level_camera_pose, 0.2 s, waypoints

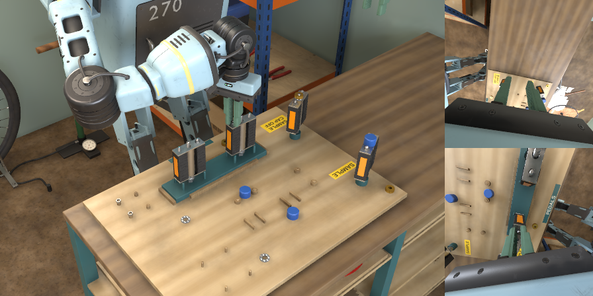R 23 776 1042, 0 100 0, -89 0 45, 9. L 347 586 1219, 0 100 0, 62 0 -78, 32. Base. Camera 1762, 0 64 77, 100 0 0
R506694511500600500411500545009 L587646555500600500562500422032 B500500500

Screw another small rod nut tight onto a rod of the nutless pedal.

R506694511500600500411500545024
